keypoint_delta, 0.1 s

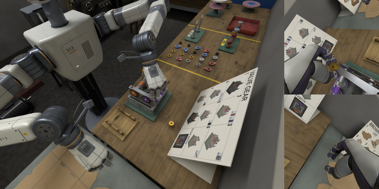R -169 521 112, 0 100 0, 83 0 -56, 24, tips 15 27 124, 23 66 126, 7 67 125, -9 40 66, -21 39 59. L 15 492 366, 1 100 0, -35 0 94, 17, tips 15 -30 124, 25 -62 126, 6 -63 125, -10 -40 59, -21 -40 53. Camera 657, -5 80 60, 100 6 0

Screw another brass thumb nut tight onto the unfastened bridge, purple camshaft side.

R499500500497499503504499498t500500500i500500500m500500500l500500499 L501499500512500488484500513t501490497i498508498m500506498r500499499l500499499
